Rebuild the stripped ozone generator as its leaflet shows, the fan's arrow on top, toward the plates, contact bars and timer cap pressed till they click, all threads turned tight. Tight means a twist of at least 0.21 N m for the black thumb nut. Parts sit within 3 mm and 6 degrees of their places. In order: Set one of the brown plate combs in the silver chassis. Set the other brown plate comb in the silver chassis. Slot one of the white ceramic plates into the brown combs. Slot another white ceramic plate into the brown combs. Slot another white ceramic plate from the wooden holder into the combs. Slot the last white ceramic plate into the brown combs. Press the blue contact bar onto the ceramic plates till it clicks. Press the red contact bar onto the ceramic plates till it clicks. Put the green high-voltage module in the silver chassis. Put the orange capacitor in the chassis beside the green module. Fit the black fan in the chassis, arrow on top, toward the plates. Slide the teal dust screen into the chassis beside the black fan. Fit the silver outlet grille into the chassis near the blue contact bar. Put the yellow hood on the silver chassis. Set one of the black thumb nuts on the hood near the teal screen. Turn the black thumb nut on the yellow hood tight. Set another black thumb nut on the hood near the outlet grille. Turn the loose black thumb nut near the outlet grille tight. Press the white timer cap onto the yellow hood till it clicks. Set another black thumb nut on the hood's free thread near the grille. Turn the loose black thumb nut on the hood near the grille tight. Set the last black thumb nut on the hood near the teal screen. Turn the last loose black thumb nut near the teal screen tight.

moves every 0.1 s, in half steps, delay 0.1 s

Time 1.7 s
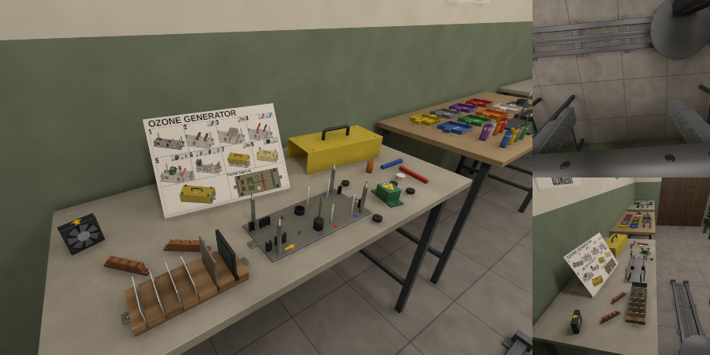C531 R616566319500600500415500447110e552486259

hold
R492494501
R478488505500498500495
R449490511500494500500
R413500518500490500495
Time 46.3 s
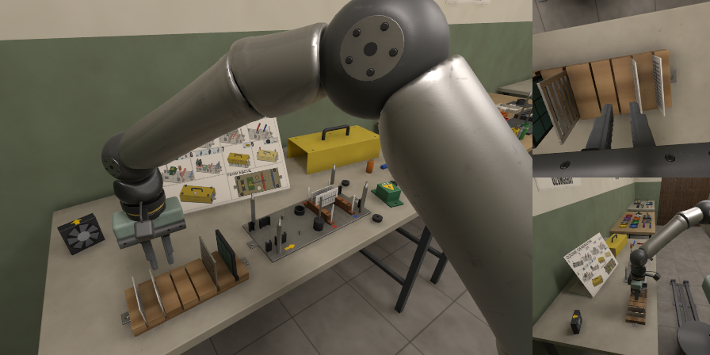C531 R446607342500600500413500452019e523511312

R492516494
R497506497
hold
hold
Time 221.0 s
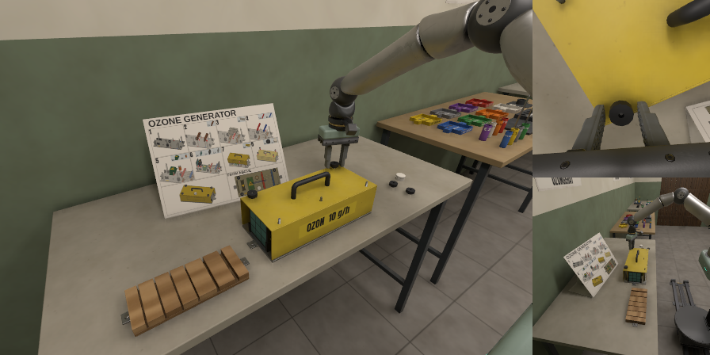C531 R554604439500600500404500472038e595503370

R497500499500388500500
R500502500500390500500
R501500502500390500500
R500500500500390500500e530516513
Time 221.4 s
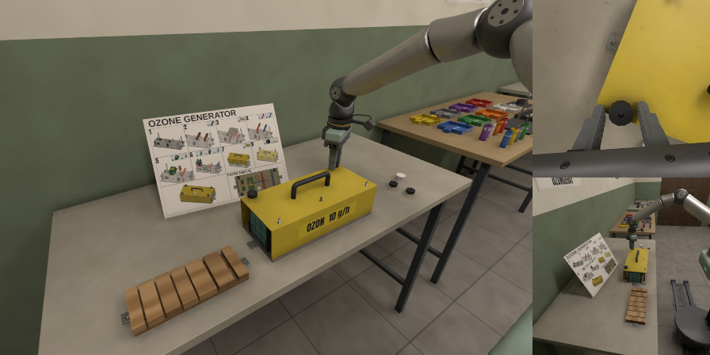C531 R554604439500600500458500409038e601506372

R499500498500390500500
R500500500500390500500
R500500500500390500500
R500500500500390500500
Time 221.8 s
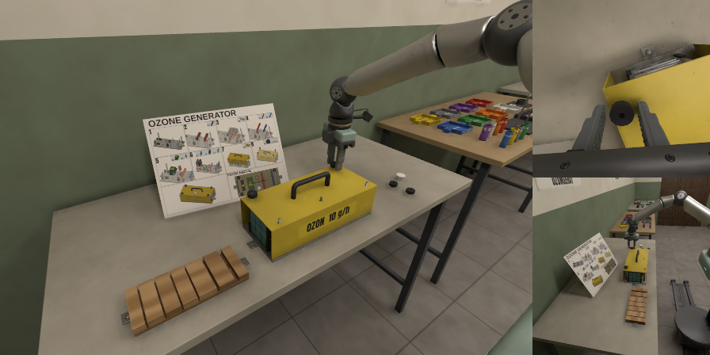C531 R554604439500600500541500409038e607509375

R502500499500390500500e527520510
R500500500500396500500
R501500502500436500500
R500500500501478502462
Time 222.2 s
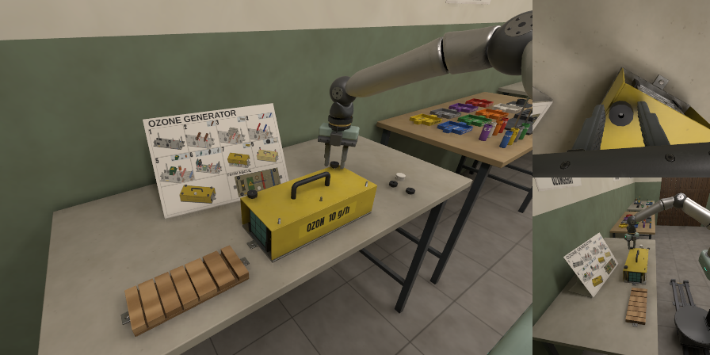C531 R554604439500600500595500468038e612513377

hold
hold
hold
R500500500500510500500
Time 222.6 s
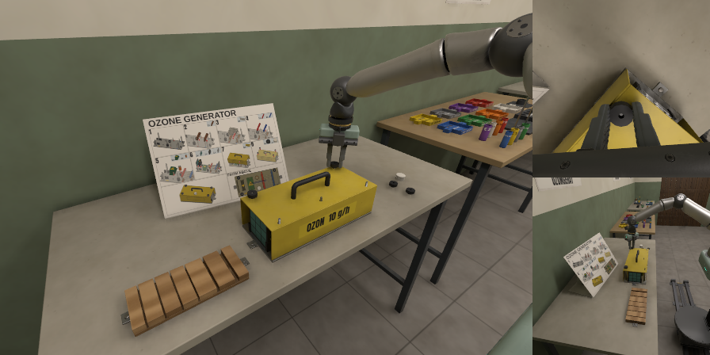C531 R554604439500600500598500478025e612514377

R500500500500548500500
R500500500500588500500
R500500500499608498500
R500500500499612498500e479486492
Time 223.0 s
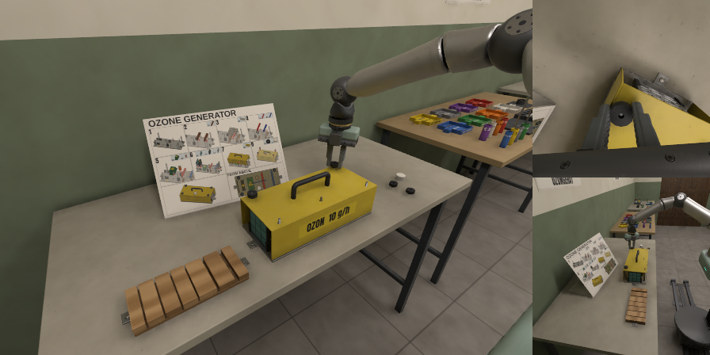C531 R554604439500600500584500445025e610511376

R498500501500610500500
R498500501500610500500
R498500501500612500500
R498500501500610500500
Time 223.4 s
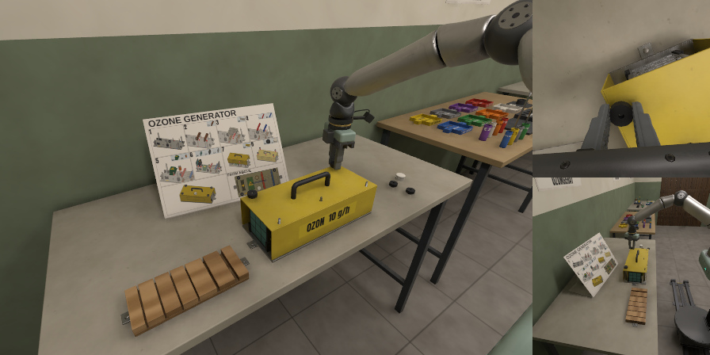C531 R554604439500600500514500401025e605508374

R498500501500610500500
R498500501500612500500
R499502503500610500500
R499502503500610500500e478494491
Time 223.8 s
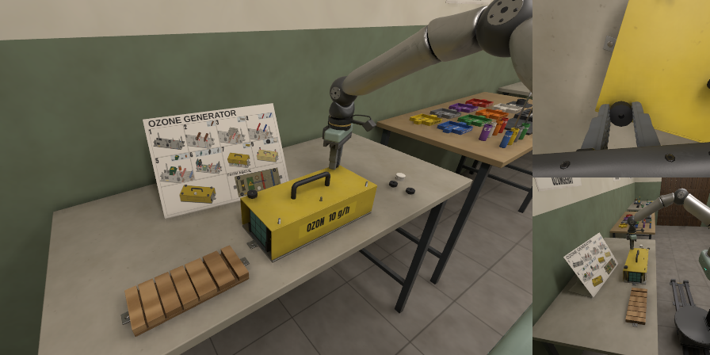C531 R554604439500600500434500424025e598504371

R499502503500612500500
R499502503500610500500
R499502503500610500500
R499502503500612500500
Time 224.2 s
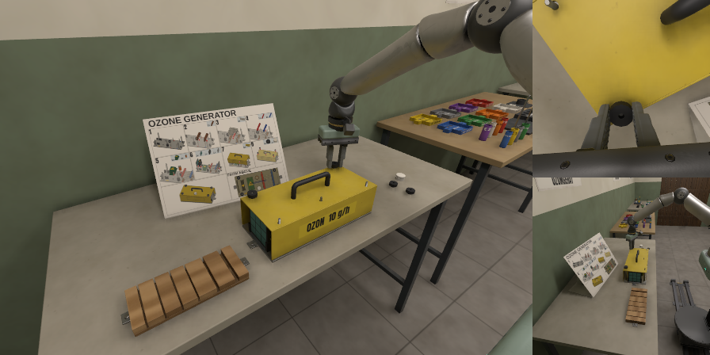C531 R554604439500600500400500499025e592503369

R501502502500612500500
R501502502500610500500
R501502502500610500500
R501502502500610500500e473500490
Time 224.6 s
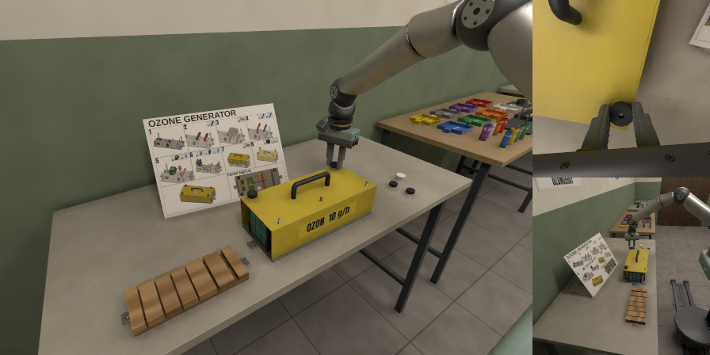C531 R554604439500600500433500575025e585502366

R501502502500610500500
R501502502499612498500
R501502502499612498500
R501502502500602500500
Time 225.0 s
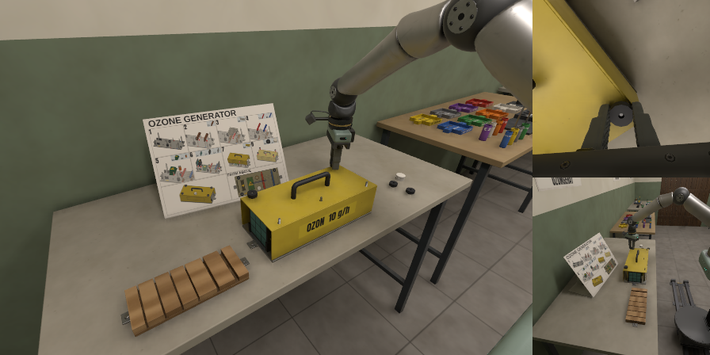C531 R554604439500600500512500599025e579502364

R500502500500562500500
R500502500500522500500
hold
hold
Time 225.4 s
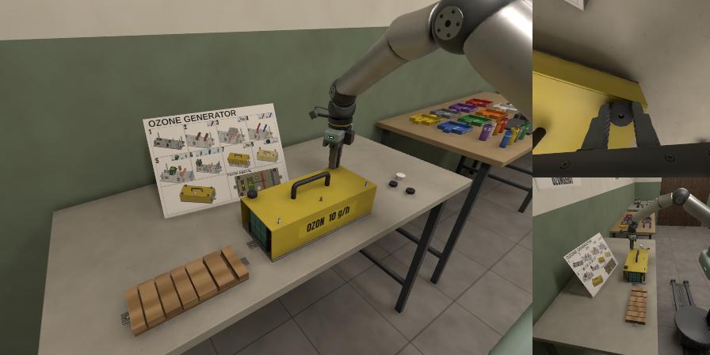C531 R554604439500600500558500581025e575502362

hold
R500502500500500500513
hold
hold
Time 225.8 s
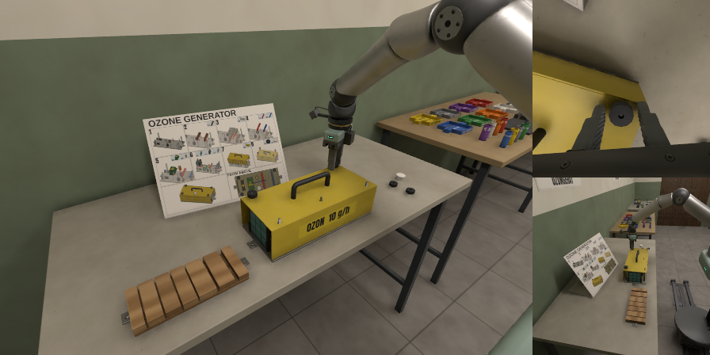C531 R554604439500600500558500581038e575502362

hold
R500500500500492500500
R500500500500452500500e520498508
R500498500500412500500
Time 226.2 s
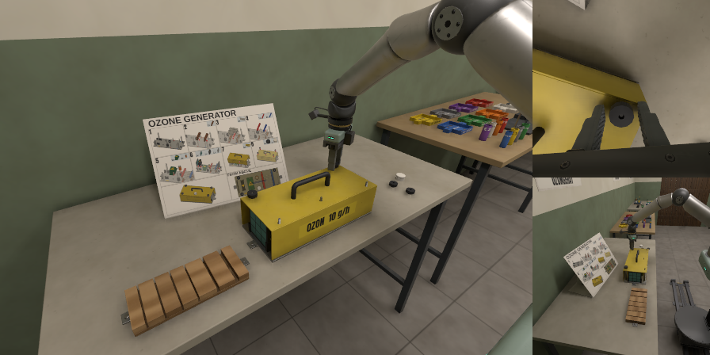C531 R554604439500600500552500585038e575502362

R503498501500394500500
R500500500500390500500
R500500500500390500500
R500500500500390500500
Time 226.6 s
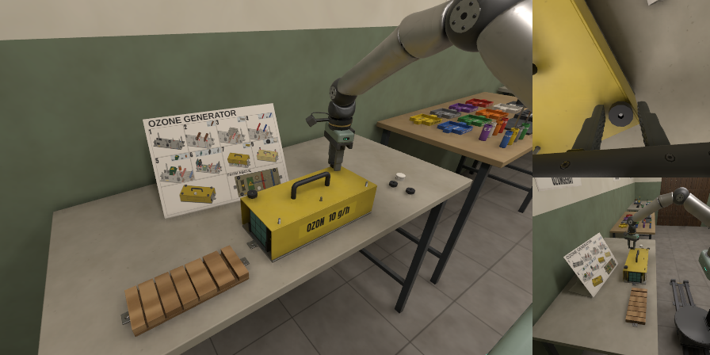C531 R554604439500600500474500597038e581502364

R500500500500390500500
R500500500500390500500
R500500500500390500500e537506515
R500500500500390500500
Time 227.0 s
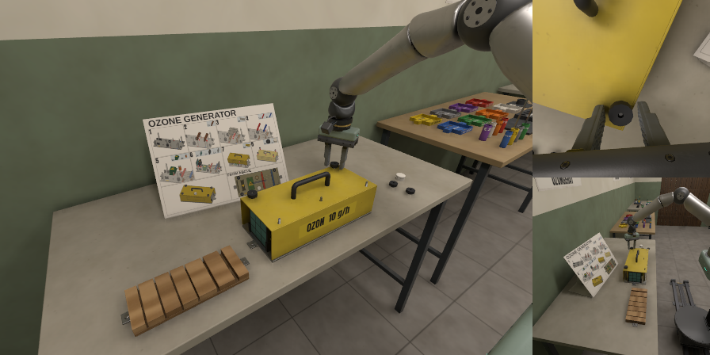C531 R554604439500600500411500545038e587502367

R502500499500390500500
R500500500500390500500
R500500500500390500500
R500500500500390500500
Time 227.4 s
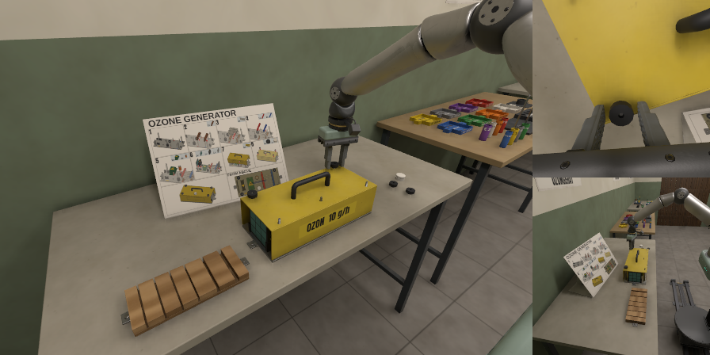C531 R554604439500600500407500463038e595503370

R500500500500390500500
R500502500500390500500
R500502500500392500500e530516515
R500500500500390500500
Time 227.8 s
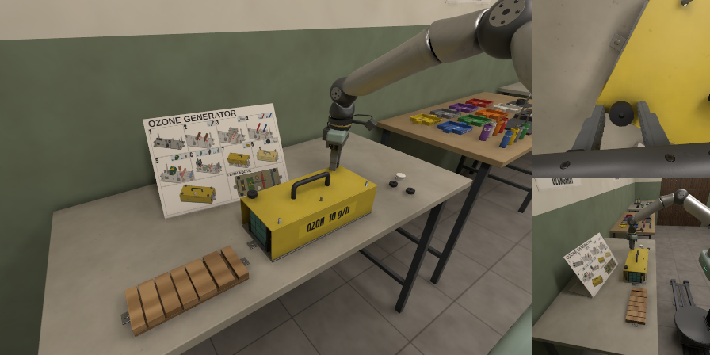C531 R554604439500600500467500406038e601506372

R500500500500390500500
R498500501500390500500
R500500500500390500500
R500500500500390500500e527520512
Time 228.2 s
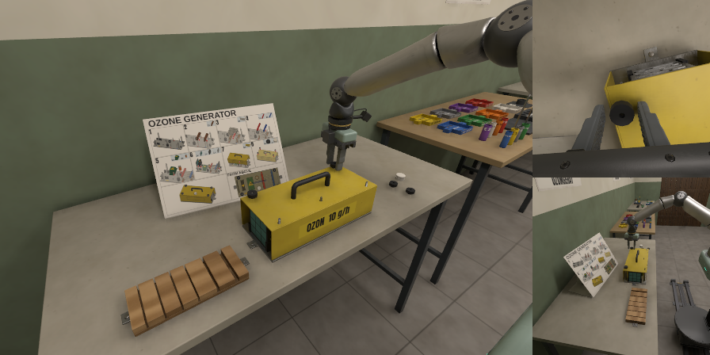C531 R554604439500600500548500412038e606509375

R500500500500390500500
R500502500500390500500
R500500500500392500500
R500500500500398500500
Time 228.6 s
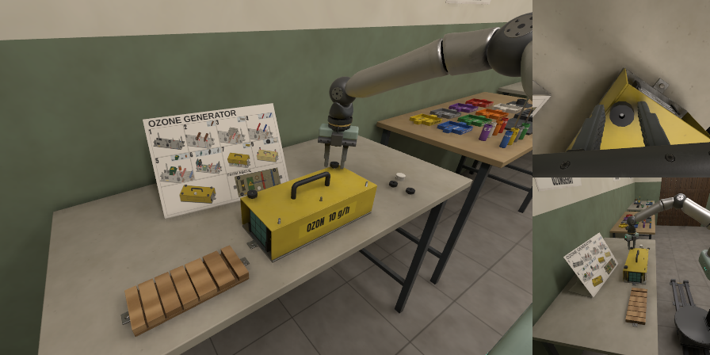C531 R554604439500600500598500478038e612513377

R500500500501436502500
R500500500501478502462
hold
hold
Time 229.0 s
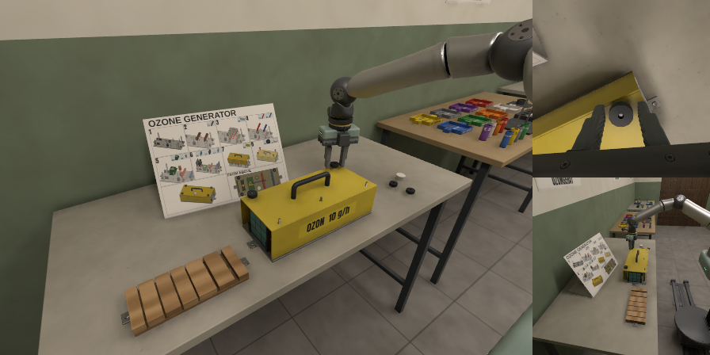C531 R554604439500600500599500517038e614516378

hold
hold
hold
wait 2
R500500500500508500500
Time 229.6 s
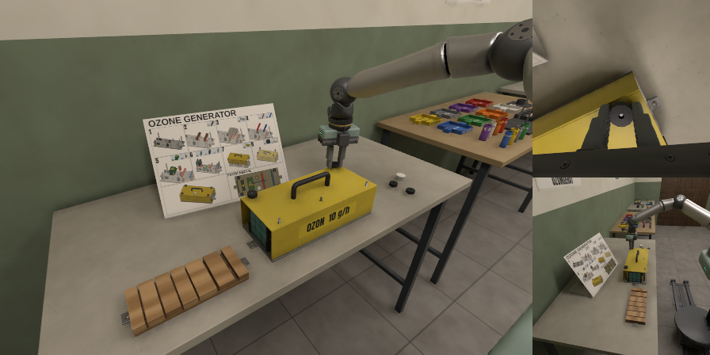C531 R554604439500600500599500517025e614516378

R500500500500548500500e495496497
R500502500500590500500
R500502500500606500500
R499502498500608500500
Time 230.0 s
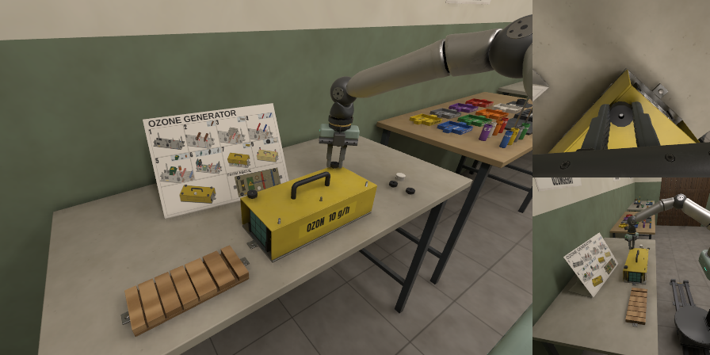C531 R554604439500600500596500471025e613514377

R499502498500610500500
R498502501500610500500e479486492
R498502501498610501500
R498502501500612500500
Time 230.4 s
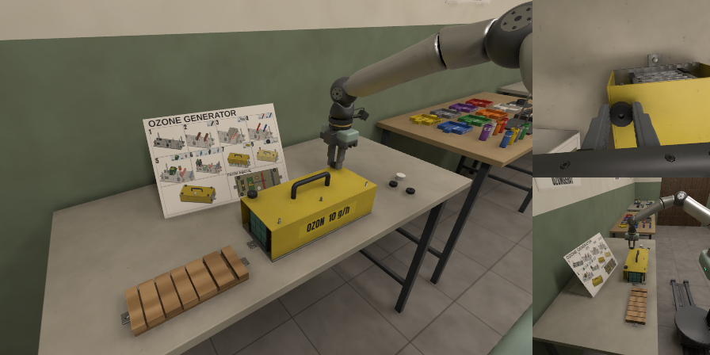C531 R554604439500600500542500409025e608510375

R498502501500610500500
R498502501500610500500
R498502501500610500500
R498502501500610500500e476492491
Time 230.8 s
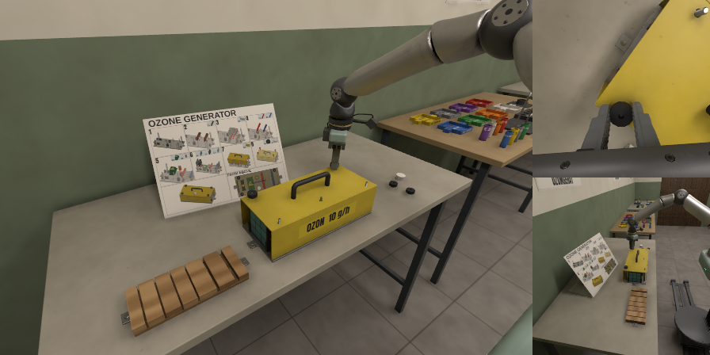C531 R554604439500600500460500408025e602506373

R499502503500610500500
R499502503500610500500
R499502503500610500500
R499502503500610500500
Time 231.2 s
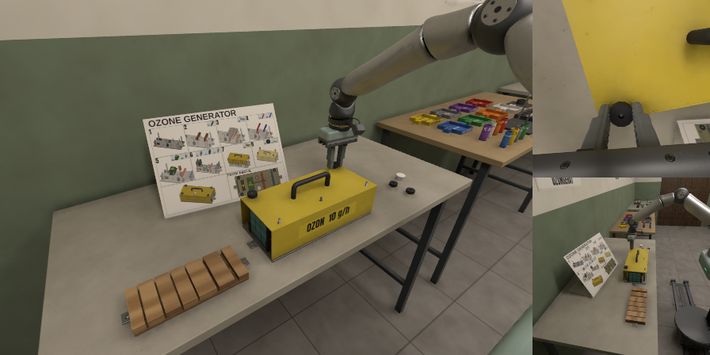C531 R554604438500600500405500469025e596504370

R499502503500610500500
R499502503500610500500
R501502502500610500500
R501502502500610500500e477498493
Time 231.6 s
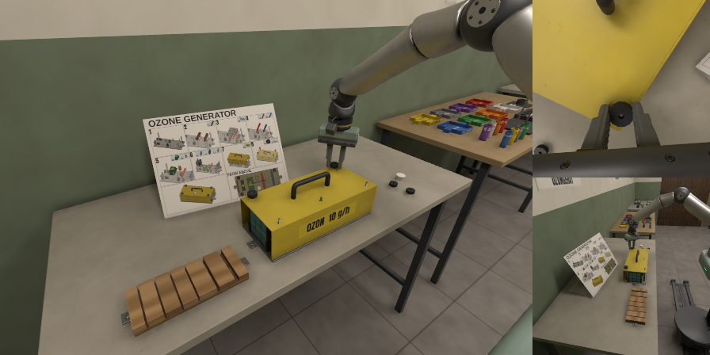C531 R554604438500600500414500551025e589502367

R501502502500612500500
R501502502500610500500
R501502502500610500500
R501502502500610500500
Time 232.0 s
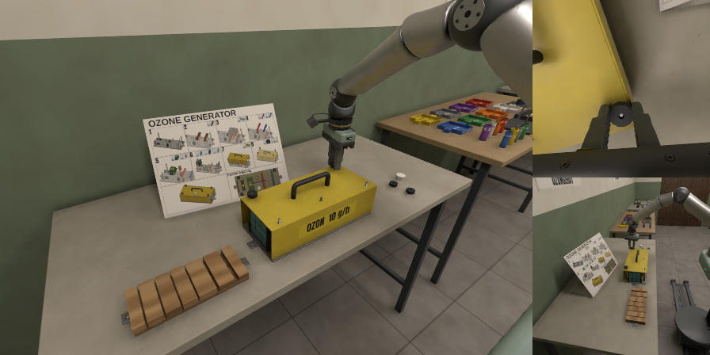C531 R554604439500600500481500598025e583502365

R503502501500610500500
R503502501500602500500
R502502499500562500500
R502502499500522500500
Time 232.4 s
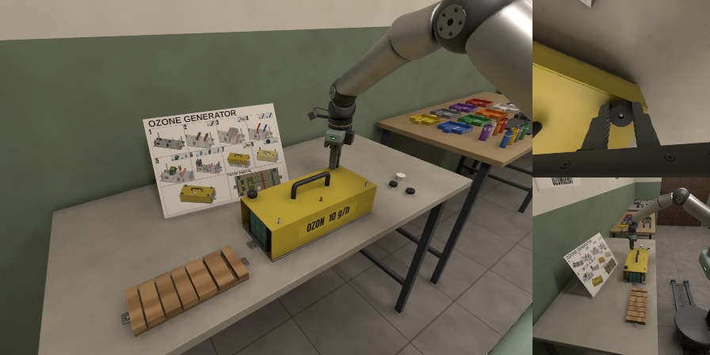C531 R554604439500600500555500584025e576502362

hold
hold
hold
R502502499500498500513
hold
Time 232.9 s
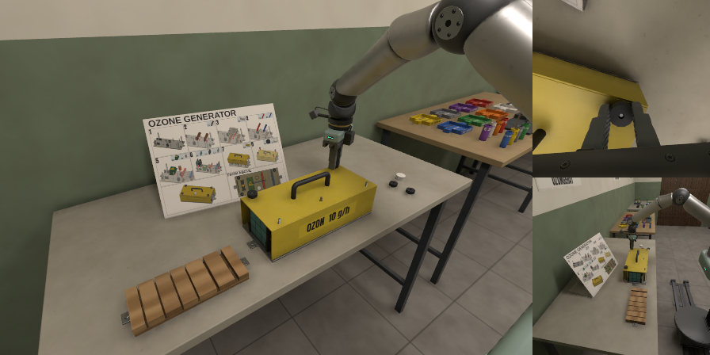C531 R554604439500600500559500581025e575502362

hold
hold
R498500501500492500500
R498500501500454500500
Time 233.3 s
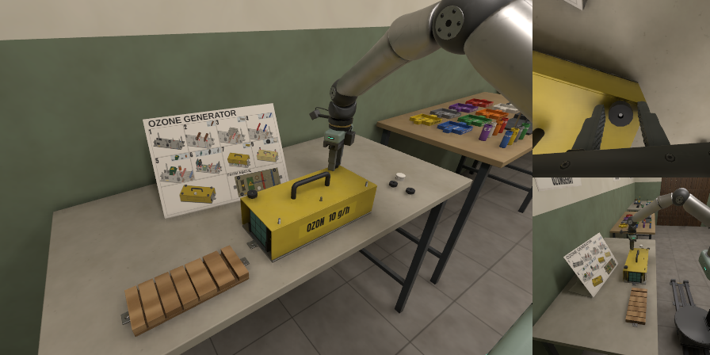C531 R554604439500600500558500582038e575502362

R500500500500412500500e530498513
R500500500500392500500
R500500500500390500500
R500500500500390500500
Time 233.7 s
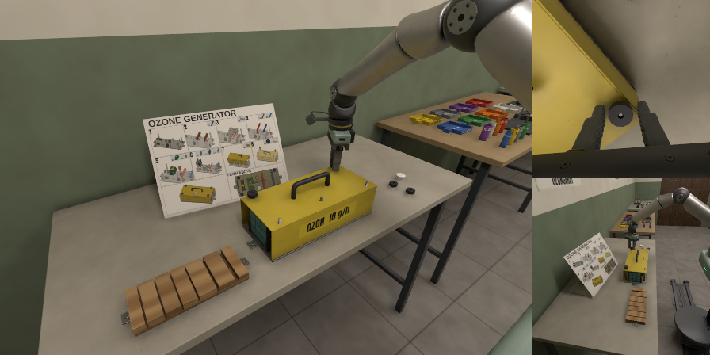C531 R554605439500600500495500600038e580502364

R500498500500390500500
R500500500500390500500
R500500500500390500500
R500500500500390500500e535506516
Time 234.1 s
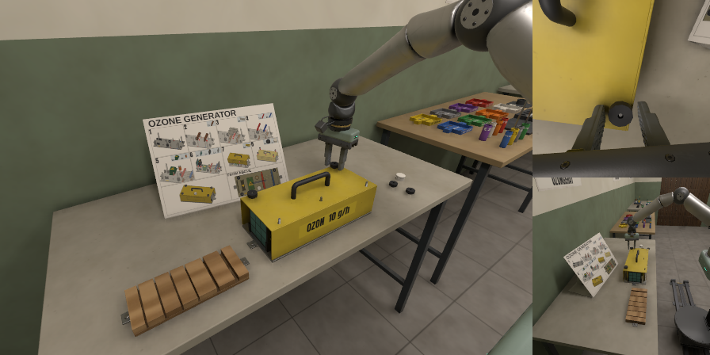C531 R554604439500600500422500563038e586502366

R500500500500390500500
R500500500500390500500
R500500500500390500500
R500500500500390500500
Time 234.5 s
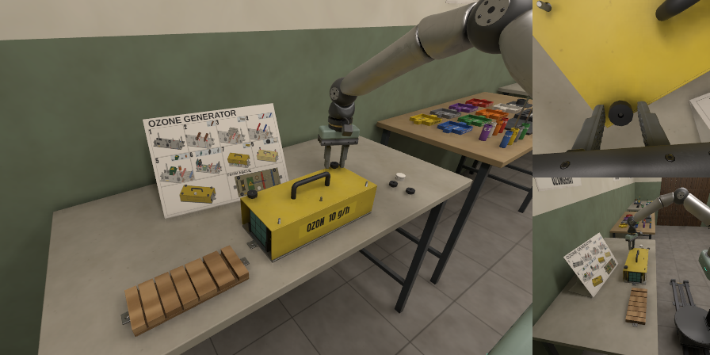C531 R554604439500600500401500483038e593503369

R500500500500390500500
R500500500500390500500
R502502499500390500500e532514515
R500502500500392500500
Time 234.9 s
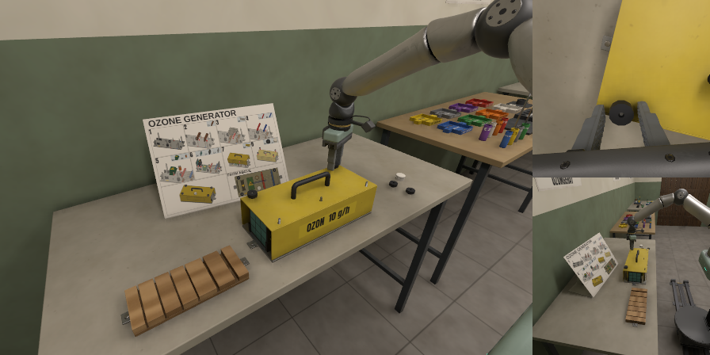C531 R554604439500600500448500415038e599505372

R500500500500392500500
R500500500500390500500
R500500500500390500500
R500500500500390500500e527520512
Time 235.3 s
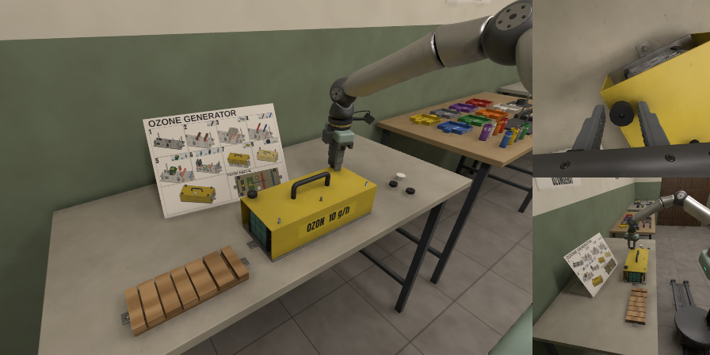C531 R554604439500600500528500404038e605508374

R500500500500390500500
R502500499500390500500
R497500499500390500500
R498500501500390500500
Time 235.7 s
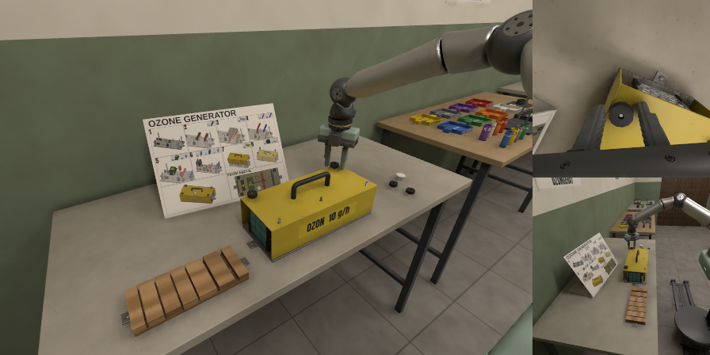C531 R554604439500600500591500458038e611513377

R501502502501398502500e524522509
R500500500501436502500
R499500498500478500462
hold
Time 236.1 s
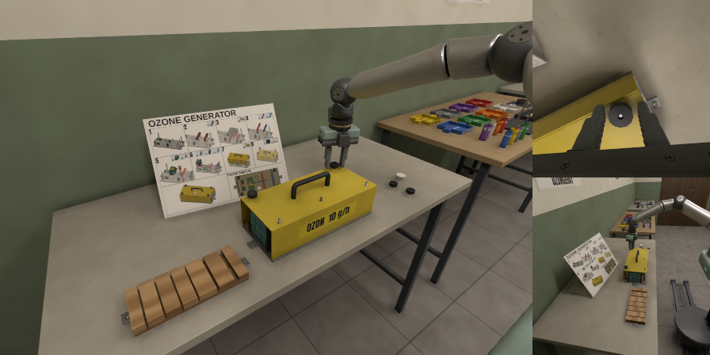C531 R554604439500600500599500516038e615516378

hold
R500500500
R500500500500508500500
R500500500500548500500
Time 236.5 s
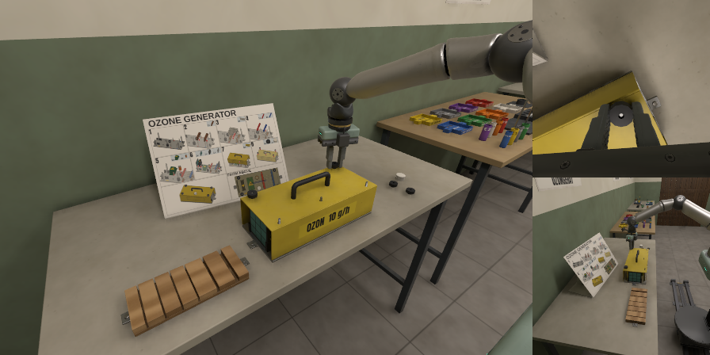C531 R554604439500600500599500516025e614516378

R500500500500590500500
R500500500500606500500
R500500500500608500500e483484493
R500500500500610500500
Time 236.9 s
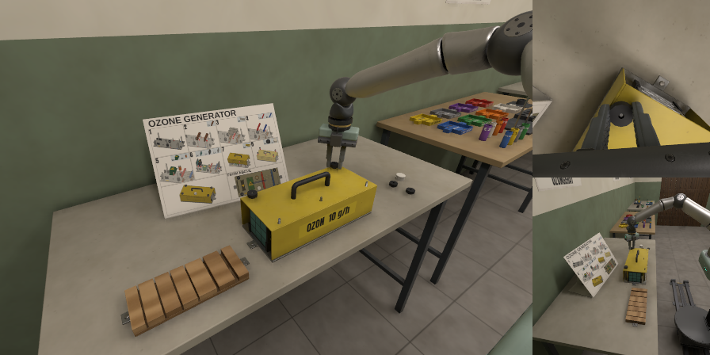C531 R554604439500600500588500452025e611513377

R500500500500610500500
R498500501500610500500
R498500501500610500500
R498500501500610500500
